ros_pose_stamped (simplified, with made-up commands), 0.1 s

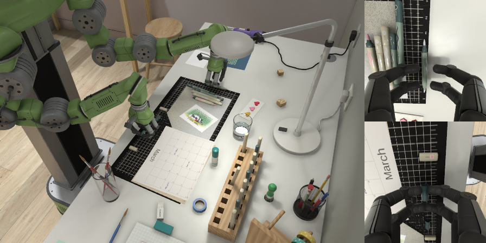R 386 -6 28, 0 0 -100, -100 7 0, 7, tips 18 -11 130, 18 11 130, -18 6 129, -18 -6 129. L 543 389 28, 0 0 -100, 4 100 0, 22, tips 18 21 130, 18 -17 130, -18 -18 130, -18 17 130. Base. Camera 887 -674 973, -30 61 -73, 91 41 -4
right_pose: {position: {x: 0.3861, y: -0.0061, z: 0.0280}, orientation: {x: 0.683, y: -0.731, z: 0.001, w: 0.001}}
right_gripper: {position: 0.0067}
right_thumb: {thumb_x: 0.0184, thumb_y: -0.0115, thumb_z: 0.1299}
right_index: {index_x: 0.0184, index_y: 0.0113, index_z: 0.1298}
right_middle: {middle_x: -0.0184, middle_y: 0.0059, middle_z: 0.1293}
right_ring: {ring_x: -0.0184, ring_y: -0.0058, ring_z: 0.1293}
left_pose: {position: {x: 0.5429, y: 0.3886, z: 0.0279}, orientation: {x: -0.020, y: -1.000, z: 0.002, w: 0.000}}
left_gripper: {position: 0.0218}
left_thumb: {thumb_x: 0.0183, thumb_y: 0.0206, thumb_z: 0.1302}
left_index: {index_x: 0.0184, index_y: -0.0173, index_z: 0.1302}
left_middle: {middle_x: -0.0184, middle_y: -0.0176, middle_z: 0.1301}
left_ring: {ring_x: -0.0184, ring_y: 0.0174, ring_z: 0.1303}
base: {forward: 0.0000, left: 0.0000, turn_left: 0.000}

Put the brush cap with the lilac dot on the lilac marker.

right_pose: {position: {x: 0.3887, y: 0.0001, z: 0.0355}, orientation: {x: 0.686, y: -0.728, z: -0.018, w: -0.010}}
right_gripper: {position: 0.0000}
right_thumb: {thumb_x: 0.0184, thumb_y: 0.0035, thumb_z: 0.1199}
right_index: {index_x: 0.0184, index_y: -0.0107, index_z: 0.1158}
right_middle: {middle_x: -0.0184, middle_y: -0.0141, middle_z: 0.1143}
right_ring: {ring_x: -0.0184, ring_y: 0.0142, ring_z: 0.1143}
left_pose: {position: {x: 0.5428, y: 0.3883, z: 0.0259}, orientation: {x: -0.016, y: -1.000, z: 0.003, w: 0.000}}
left_gripper: {position: 0.0213}
left_thumb: {thumb_x: 0.0181, thumb_y: 0.0191, thumb_z: 0.1296}
left_index: {index_x: 0.0184, index_y: -0.0193, index_z: 0.1302}
left_middle: {middle_x: -0.0184, middle_y: -0.0186, middle_z: 0.1301}
left_ring: {ring_x: -0.0184, ring_y: 0.0194, ring_z: 0.1303}
